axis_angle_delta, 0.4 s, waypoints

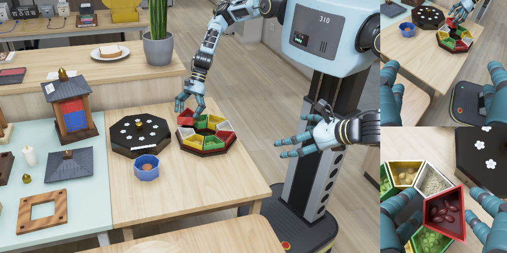R 444 -275 906, 51 26 -82, 45 -89 0, 69, tips 19 -43 131, 19 42 131, -19 36 132, -19 -35 132. L 422 235 1096, 11 -83 -54, -96 -22 15, 112, tips 19 66 131, 19 -66 131, -19 -66 131, -19 66 131. Base. Camera 1037 668 1611, -44 -69 -57, -84 54 0

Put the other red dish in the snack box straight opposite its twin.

right position: -0.1 0.4 -1.4; rotation: 0.86 -0.51 0.01 1.3; gripper: 6.9; thumb: 0.0 0.0 0.0; index: 0.0 0.0 0.0; middle: 0.0 -1.6 -0.2; ring: 0.0 1.4 -0.2
left position: 0.0 0.0 0.0
base: 0.0 0.0 0.0
